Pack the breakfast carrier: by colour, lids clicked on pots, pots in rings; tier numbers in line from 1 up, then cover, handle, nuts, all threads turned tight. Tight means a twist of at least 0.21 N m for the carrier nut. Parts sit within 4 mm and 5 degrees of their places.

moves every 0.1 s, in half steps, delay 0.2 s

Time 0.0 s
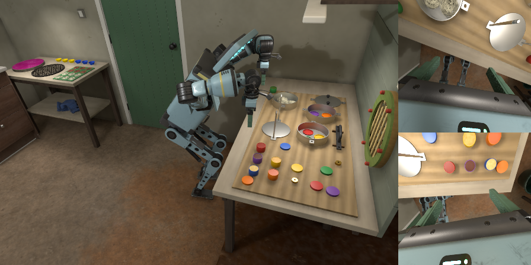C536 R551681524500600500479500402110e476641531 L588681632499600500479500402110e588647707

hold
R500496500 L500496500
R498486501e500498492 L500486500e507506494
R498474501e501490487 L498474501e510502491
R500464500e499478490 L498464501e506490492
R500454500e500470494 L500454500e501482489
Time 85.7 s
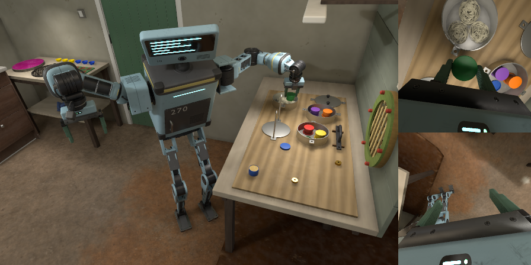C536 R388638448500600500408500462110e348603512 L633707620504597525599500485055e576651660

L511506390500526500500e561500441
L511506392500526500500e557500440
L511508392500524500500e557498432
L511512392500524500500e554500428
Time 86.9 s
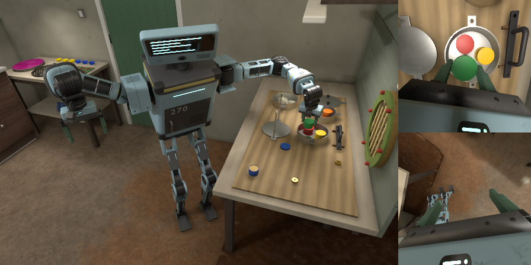C536 R388639447500600500408500462110e348603512 L639714553516597521578500438055e606650615

hold
hold
hold
hold
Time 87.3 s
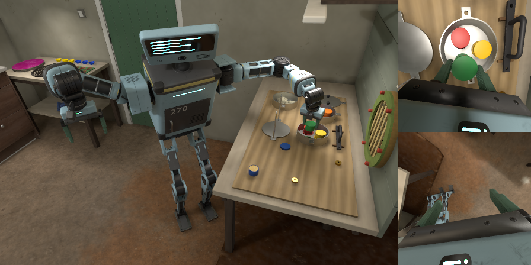C536 R388638448500600500408500462110e348603512 L639715551516597520577500436055e607650613

L498512499498500501500
L497528497
L497550497
L497564497498500501500
L499562496
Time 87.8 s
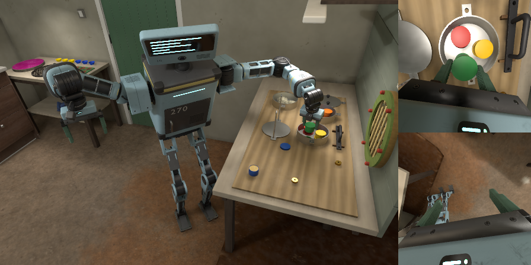C536 R387638448500600500408500462110e348603512 L639719551516597519577500436055e607651612

L499548498
L500532500
L500520500500502500511
hold
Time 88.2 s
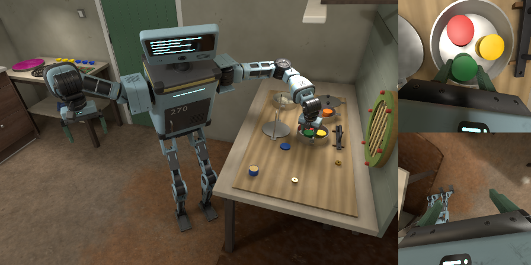C536 R388638448500600500408500462110e348603512 L639731551516597519577500436055e607653610

L500502500500500500500
hold
L500498500
L500488500
L499476498
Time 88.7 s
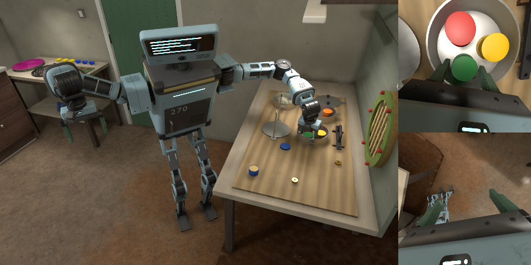C536 R388638448500600500408500462110e348603512 L639733551516597519577500436066e607653609

L495464497
L491460498
L487470499500494500500
L484482496500486500500
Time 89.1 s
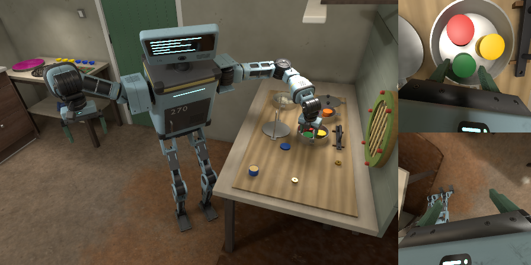C536 R388638448500600500408500462110e348603512 L638727550516597519577500436066e607652611

L475492492500478500500
L463496487500472500510
L455500485500468500500
L450500484502466499500
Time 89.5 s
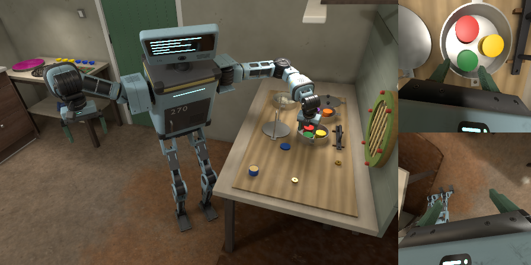C536 R388638448500600500408500462110e348603512 L633724549513597520584500446066e607652610

L450500482502466499500
L450500482500466500500
L450502482500466500500e503498481
L448502483500466500500e503494481
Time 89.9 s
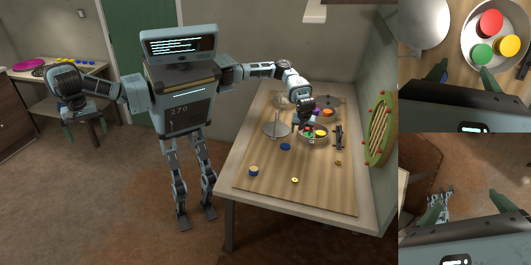C536 R388638448500600500408500462110e348603512 L623723545508597524595500469076e608653607

L450500482500464500500
L450500482501466502500
L454502483501468502500
L461502485500472500500
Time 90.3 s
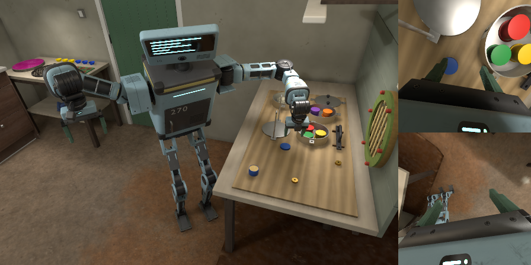C536 R387638448500600500408500462110e348603512 L611724541501597525600500495076e608652602

L473500491500482500500
L482500494500490500500
L491500498500494500500
hold
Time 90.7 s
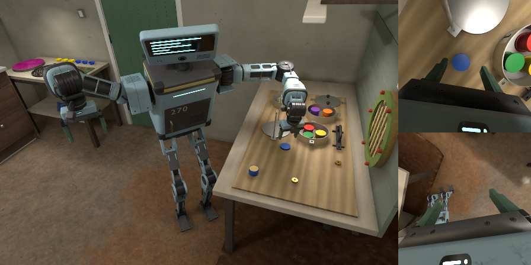C536 R388638448500600500408500462110e348603512 L604724539497597525599500512076e609652600

hold
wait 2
L500508500
L499520498
L499538498
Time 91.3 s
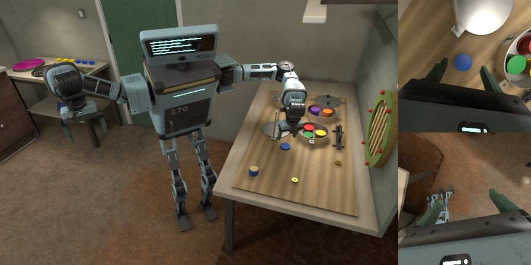C536 R388638448500600500408500462110e348603512 L603724539496597525599500514076e609653600

L501550498
L501552498
L499546498
L500534500
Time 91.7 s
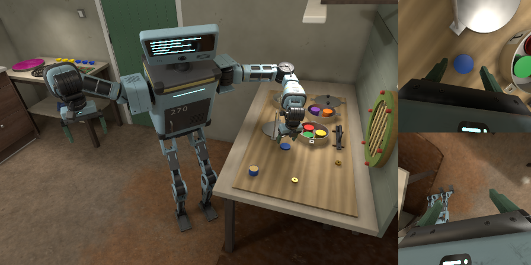C536 R388639448500600500408500462110e348603512 L603733538496597526599500514076e609655597

L500522500
L500510500
hold
L500502500500500500460
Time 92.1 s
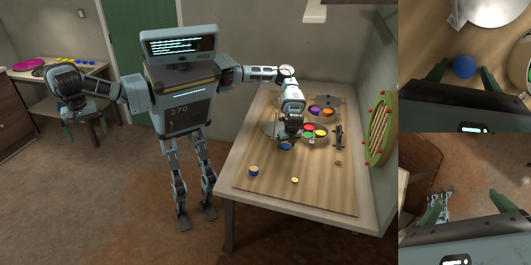C536 R388638448500600500408500462110e348603512 L603739538496597525599500514076e609657596

L500502500500500500460
L502502499500500500460
L502502501500500500460
L502500501500500500490
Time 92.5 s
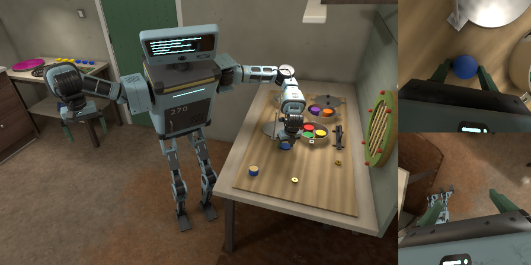C536 R387639448500600500408500462110e348603512 L603739538496597525599501514055e609657596

L501490502500500500490
L498478499500500500490
L489464488500504500500
L476456477500508500500
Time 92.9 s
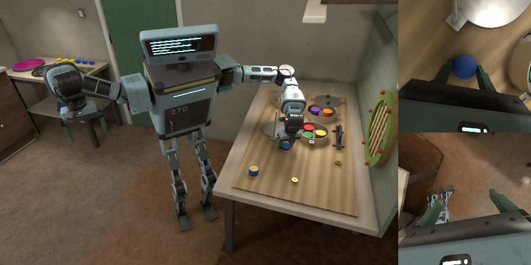C536 R388639448500600500408500462110e348603512 L603738538496597525599501514055e609656597

L454462460500516500500e501488465
L438474446500522500500e499492440
L430478438500524500500e495498427
L425480435500526500500e491498420
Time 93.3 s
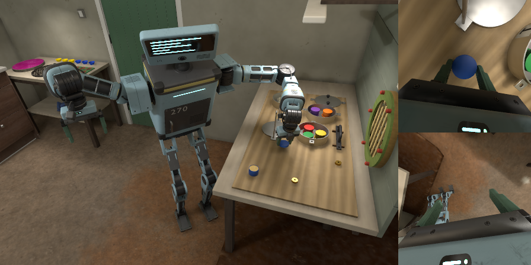C536 R388638448500600500408500462110e348603512 L596730532498597525600501505055e609654589

L425480433500526500500
L425478433500526500500
L425478433500526500500
L425480435500526500500
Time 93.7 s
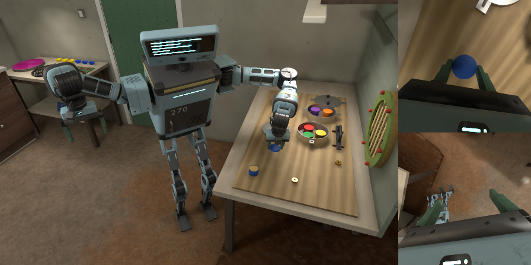C536 R388638448500600500408500462110e348603512 L580725518503597525599500486055e606654571

L425480435498526501500
L425480435498526501500
L431480440500524500500
L441482449500520500500
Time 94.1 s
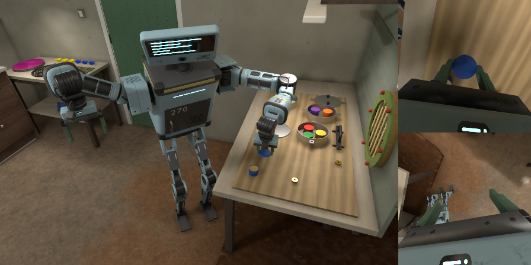C536 R388638448500600500408500462110e348603512 L563721503508597524594500466055e598654553

L460488465500514500500e468490457
L476494479500508500500e478490473
L489498490
hold
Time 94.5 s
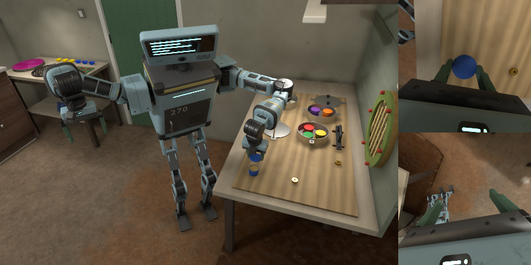C536 R387638448500600500408500462110e348603512 L552717494512597523589500454055e591652542

hold
L502500499
hold
hold
L500500500
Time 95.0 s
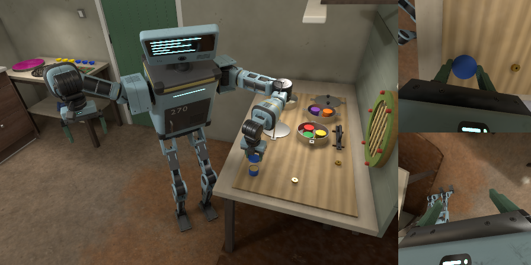C536 R388638448500600500408500462110e348603512 L551717493512597522589500454055e591652542

hold
L500502500
L499510498
L500522494
L500540492502502499500
L499554490
L498554494
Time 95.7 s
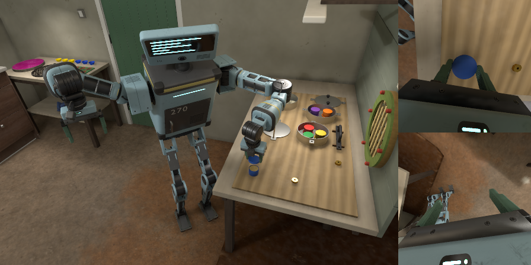C536 R388638448500600500408500462110e348603512 L551721492512597523588500453055e589655541

L499544498
L500536500
L499530498
L500526500
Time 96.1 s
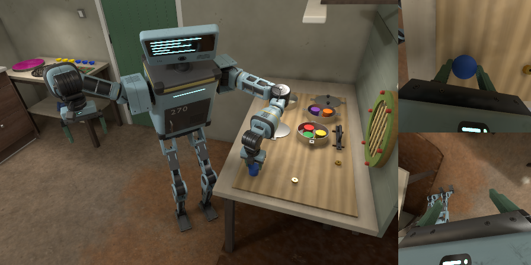C536 R388638448500600500408500462110e348603512 L551732491512596523588500453055e588660539

L500534500
L500532500501500502500
hold
L501516502
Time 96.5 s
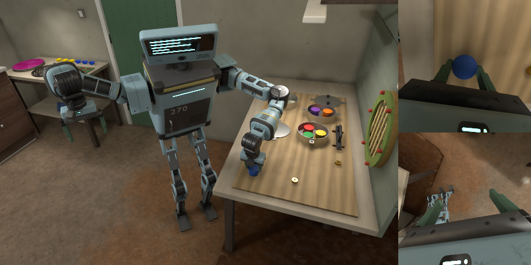C536 R387638448500600500408500462110e348603512 L551733491513596523588500453055e587661539

L501502502
L501474502
L501446502
L501430504
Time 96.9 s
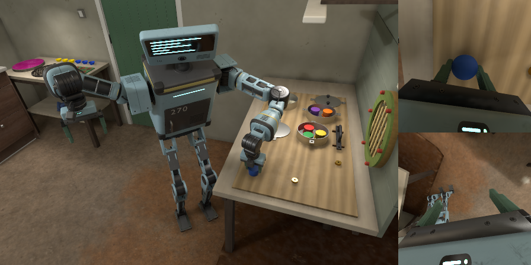C536 R388639447500600500408500462110e348603512 L551734491512596524588501453055e588660539

L504436509
L504452507
L503472505
L501488504
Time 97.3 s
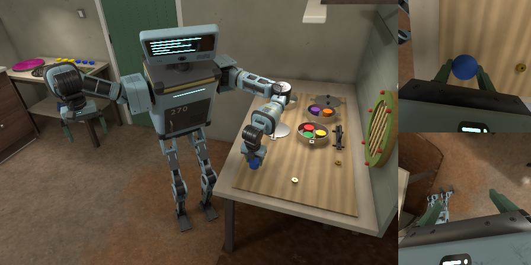C536 R387638448500600500408500462110e348603512 L552720492512597523588500453055e590654541

hold
L500498500
hold
hold
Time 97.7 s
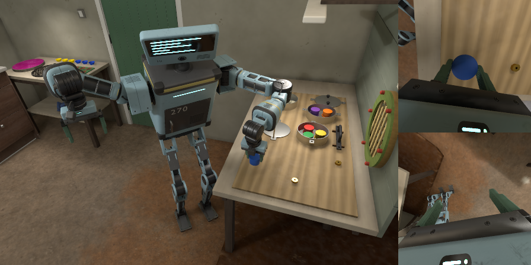C536 R388638448500600500408500462110e348603512 L552717493512597523588501453055e590653542

hold
L510500508
L523500519500498500500
L543500538e532490543
L562500554500498500500
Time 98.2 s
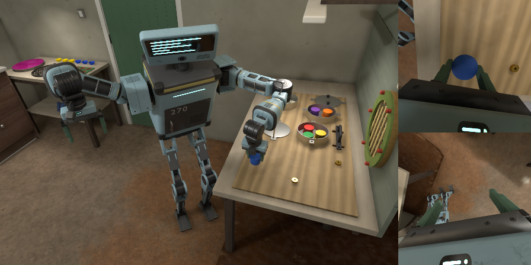C536 R387639447500600500408500462110e348603512 L554717494512597523588501453055e592653544

L575500567500496500500
L581500572502494499500
L583498573
L583498573500496500500
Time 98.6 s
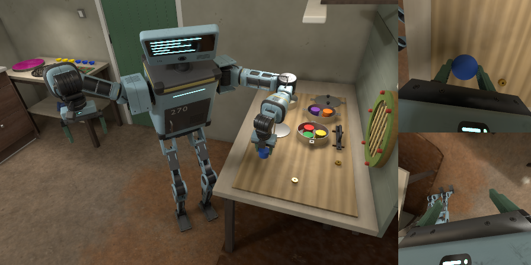C536 R388638448500600500408500462110e348603512 L570717508511597524590501456055e602652561

L583498573500496500500
L584500575500496500500e519492596
L584500575502496499500
L583498573500496500500
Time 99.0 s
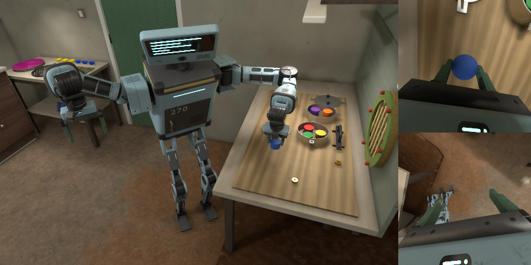C536 R388638448500600500408500462110e348603512 L588717524510597524591501458055e608651583

L583498573500494500500
L583500573
L583500573502496499500
L583498573500496500500
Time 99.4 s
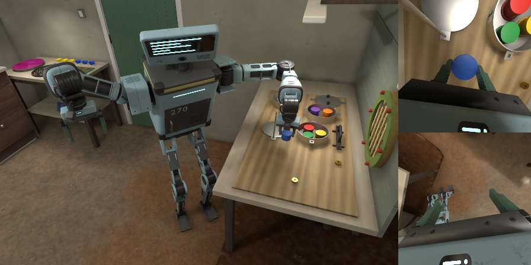C536 R388638448500600500408500462110e348603512 L607717540509597524592501461055e608651603

L583498573500496500500
L583498573499496498500
L583498573500494500500
L583500573
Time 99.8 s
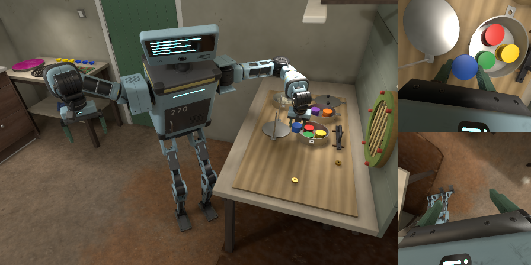C536 R388638448500600500408500462110e348603512 L625717556509597524593500464055e605651618

L583500571502496499500
L583498573501496498500
L581498574499496498500
L581498572500496500500
